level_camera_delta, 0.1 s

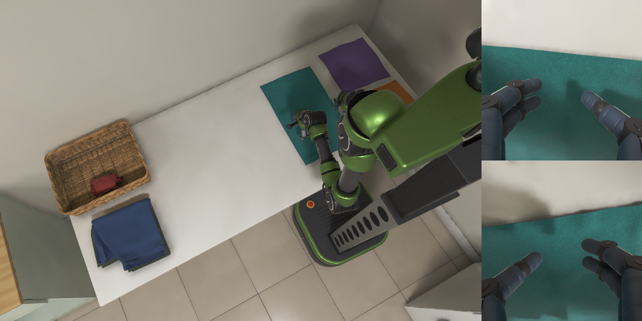R 430 1485 812, 0 100 1, 37 1 -93, 46, tips 0 -32 146, 12 31 147, -12 31 147. L 231 1485 725, 0 100 0, -44 0 90, 45, tips 0 32 146, 12 -31 147, -12 -31 147. Base. Camera 1560, -3 93 36, 100 3 0

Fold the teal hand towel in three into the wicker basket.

R494504510499501500501t500500500m500500500 L495504511499501500499t500500500i500500500m500500500 B500500500
